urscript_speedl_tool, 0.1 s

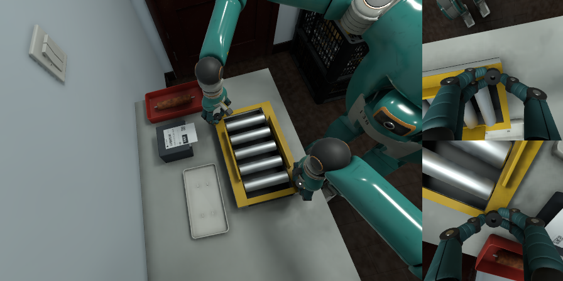R -61 672 399, 0 100 0, -76 1 -64, 19, tips 0 -18 145, 12 17 146, -12 18 146. L 183 670 149, -1 100 -1, -1 -1 -100, 19, tips 0 20 145, 12 -18 146, -12 -14 146. Base. Camera 1547, -12 90 41, 99 13 0

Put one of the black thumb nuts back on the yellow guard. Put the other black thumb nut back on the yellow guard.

speedl(in_tool([0.001, 0.005, 0.000, 0.03, 0.03, 2.01]), a=5) # right
rq_move(247) # right
set_thumb([0.000, 0.000, 0.000]) # right
set_index([0.000, 0.000, 0.000]) # right
set_middle([0.000, 0.000, 0.000]) # right
speedl(in_tool([0.003, 0.002, 0.001, 0.04, 0.01, 2.02]), a=5) # left
rq_move(246) # left
set_thumb([0.000, 0.000, 0.000]) # left
set_index([0.000, 0.000, 0.000]) # left
set_middle([0.000, 0.000, 0.000]) # left
set_base([0.000, 0.000, 0.00])
